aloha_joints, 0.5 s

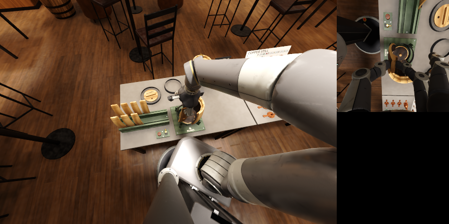R joints -73 -6 -27 135 -19 58 -5, 293 236 347, 0 1 -100, 78 62 1, 9, tips 0 -18 175, 30 101 174, 0 14 177, -30 104 173. Torso joints 831. Base. Camera -7 185 917, 37 20 -91, 47 -88 0
[-1.282, -0.108, -0.474, 2.363, -0.328, 1.014, -0.092, 0.06, 0.000, -0.018, 0.175, 0.030, 0.101, 0.174, 0.000, 0.014, 0.177, -0.030, 0.104, 0.173, 0.831, 0.000, 0.000, 0.000]

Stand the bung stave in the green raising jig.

[-1.268, -0.171, -0.617, 2.405, -0.408, 1.026, -0.200, 0.00, 0.000, -0.004, 0.170, 0.030, 0.100, 0.174, 0.000, -0.006, 0.168, -0.030, 0.104, 0.173, 0.830, 0.000, 0.000, 0.000]
